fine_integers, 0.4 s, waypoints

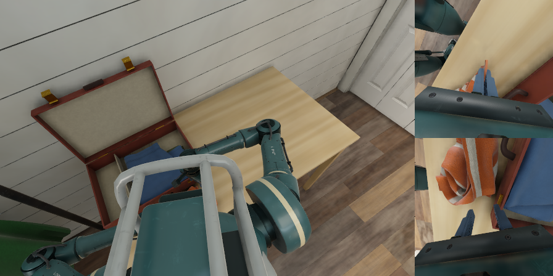R 352 -93 125, 0 1 -100, 87 49 1, 44. L 240 130 77, 1 1 -100, 89 46 1, 3. Base. Camera -13 -44 1006, 51 -18 -84, -46 -88 -9
35213,-9339,12501,15907,27081,118,4399,23986,13028,7681,-16330,-26828,-183,288,0,0,0

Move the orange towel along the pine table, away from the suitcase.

32126,-8571,11515,15523,24898,4166,4099,23999,13017,7681,-16309,-26847,-183,152,2,-11,-1
